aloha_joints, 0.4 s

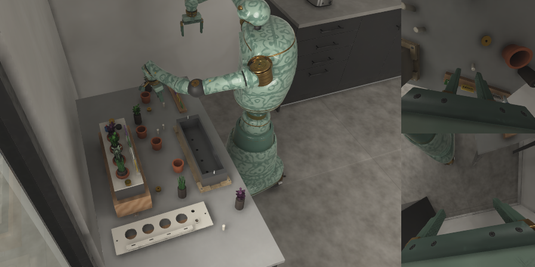R joints 134 75 -124 115 -115 108 -105, 399 -386 223, -1 0 -100, 95 30 -1, 110. L joints 82 10 -74 51 119 -117 -73, 572 91 100, -16 -8 -98, 47 -88 -1, 34. Torso joints 351. Base. Camera 353 1646 1438, 0 -69 -72, -100 0 0
[1.427, 0.170, -1.294, 0.887, 2.082, -2.047, -1.277, 0.31, 2.340, 1.306, -2.158, 2.006, -2.007, 1.892, -1.838, 1.00, 0.351, 0.000, 0.000, 0.000]

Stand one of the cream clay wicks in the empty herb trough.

[1.377, 0.125, -1.269, 0.958, 1.934, -2.086, -1.774, 0.31, 2.341, 1.307, -2.158, 2.007, -2.007, 1.892, -1.837, 1.00, 0.351, 0.000, 0.000, 0.000]
